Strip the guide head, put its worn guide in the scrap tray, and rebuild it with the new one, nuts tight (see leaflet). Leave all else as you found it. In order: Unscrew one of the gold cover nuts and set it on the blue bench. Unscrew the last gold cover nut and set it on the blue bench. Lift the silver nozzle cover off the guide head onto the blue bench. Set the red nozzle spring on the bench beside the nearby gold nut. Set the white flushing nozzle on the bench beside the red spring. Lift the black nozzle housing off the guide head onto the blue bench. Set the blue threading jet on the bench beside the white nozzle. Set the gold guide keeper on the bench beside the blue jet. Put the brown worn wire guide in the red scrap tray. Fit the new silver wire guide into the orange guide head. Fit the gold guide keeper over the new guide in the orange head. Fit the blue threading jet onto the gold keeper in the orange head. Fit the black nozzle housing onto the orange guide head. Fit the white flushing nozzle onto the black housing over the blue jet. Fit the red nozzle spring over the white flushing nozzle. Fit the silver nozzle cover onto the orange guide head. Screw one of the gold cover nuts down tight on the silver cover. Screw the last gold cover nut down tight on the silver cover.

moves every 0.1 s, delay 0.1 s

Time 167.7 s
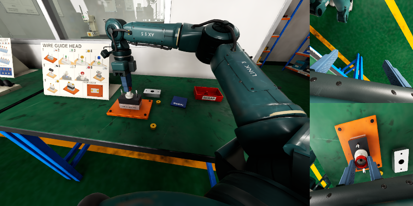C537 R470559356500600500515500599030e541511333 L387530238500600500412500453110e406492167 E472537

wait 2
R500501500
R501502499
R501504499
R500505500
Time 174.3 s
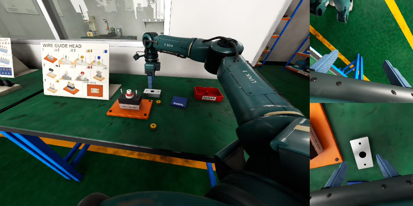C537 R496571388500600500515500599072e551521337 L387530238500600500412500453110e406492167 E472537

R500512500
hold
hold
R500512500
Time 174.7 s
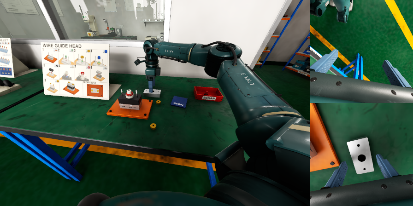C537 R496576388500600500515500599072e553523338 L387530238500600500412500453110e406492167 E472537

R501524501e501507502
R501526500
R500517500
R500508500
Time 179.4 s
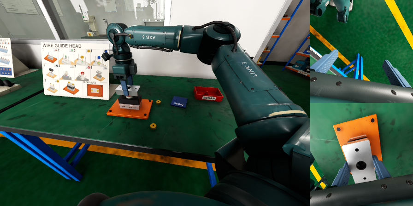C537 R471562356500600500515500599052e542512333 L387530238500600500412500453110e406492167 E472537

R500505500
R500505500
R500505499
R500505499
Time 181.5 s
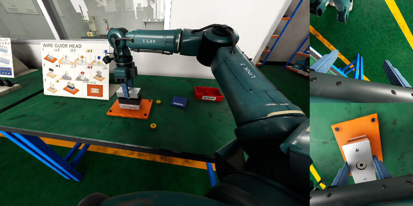C537 R471565356500600500515500599052e543513334 L387530238500600500412500453110e406492167 E472537

R500505500
R500505500
R500503500
hold
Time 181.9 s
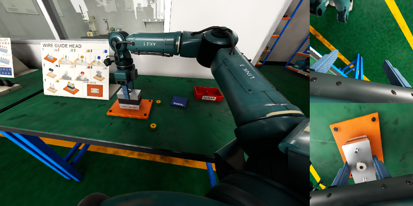C537 R471567356500600500515500599052e543514335 L387530238500600500412500453110e406492167 E472537

R500502500
hold
R500502500499499500520
hold
R500501500500500500500
R500499500
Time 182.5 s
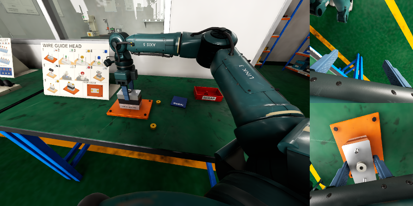C537 R471567356500600500514500599061e543515335 L387530238500600500412500453110e406492167 E472537

hold
hold
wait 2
R501487500
R503475501
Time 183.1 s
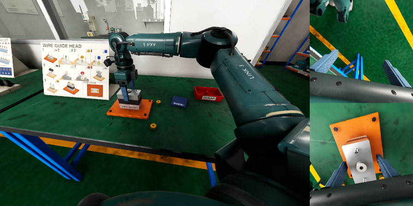C537 R471567356500600500514500599072e543515335 L387530238500600500412500453110e406492167 E472537

R511472503
R523478506500500500471
R538487510
R548496513
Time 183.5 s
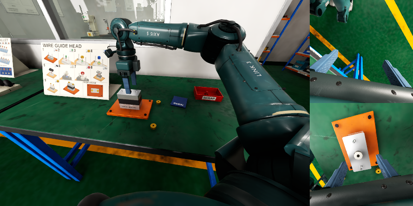C537 R476557357500600500515500599066e547511333 L387530238501600500412500453110e406492167 E472537

R553505514
R550513514e541508497
R540526511499500499500
R530536508
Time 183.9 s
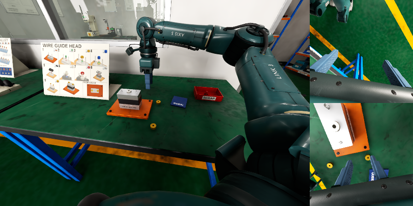C537 R496559363499600501515499599043e565514333 L387530238501600500412500453110e406492167 E472537

R518541504
R509535502
R502521500
R500507500
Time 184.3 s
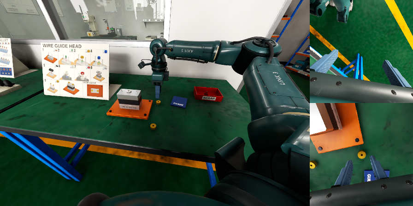C537 R505574365500600500515500599043e573521333 L387531238501600500412500453110e406492167 E472537

hold
R500500500
R500502500
R500512500
R501523500
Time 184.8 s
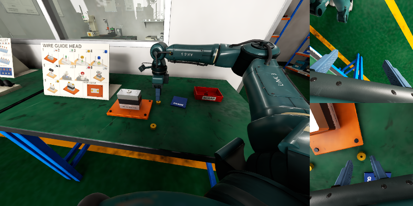C537 R505576365500600500515500599043e573522333 L387531238500600500412500453110e406492167 E472537

R501524500
R501517499
R500508499
R500503500
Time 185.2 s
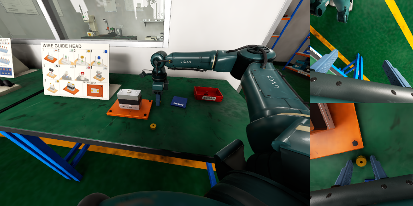C537 R505584365500600500515500599043e573525334 L387531238500600500412500453110e406492167 E472537

hold
R500500500500500500460
R500500500500500500460
R500500500500500500460
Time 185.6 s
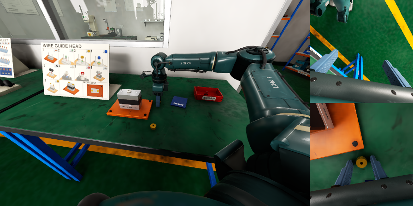C537 R505585365500600500515500599038e573525334 L387531238500600500412500453110e406492167 E472537

R500500500500500500466
hold
hold
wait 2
R499482500
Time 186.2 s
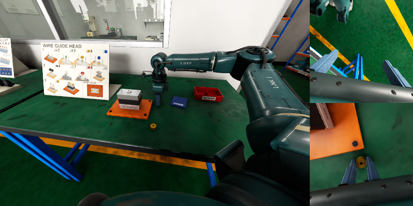C537 R505585365500600500515500599023e573525334 L387531238500600500412500453110e406492167 E472537

R497464500e498484496
R492451499e492478496
R488449498500498500500e487478497
R482453497500492500500e480480499
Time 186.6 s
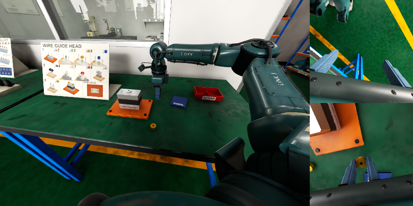C537 R504573365500600500515500599023e572520333 L387530238500600500412500453110e406492167 E472537

R478462496500483500500
R477474496500467500500
R480483497500452500500
R480490496500444500500
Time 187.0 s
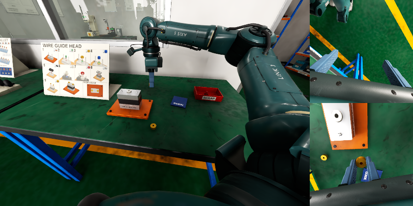C537 R496556363500600500488500599023e563513333 L387531238500600500412500453110e406492167 E472537

R477492496500443501500e480498502
R473495495500443501500
R470497495501442500500
R471499495501443500500
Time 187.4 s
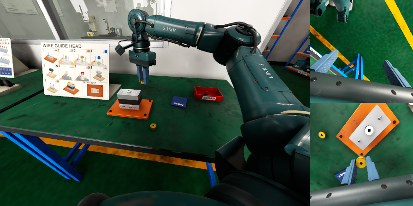C537 R486553362500600500419500559023e554513334 L387530238500600500412500453110e406492167 E472537

R472500495500443500500
R476500495500442500500
R478501495500443500500e479502499
R479501496500447500500
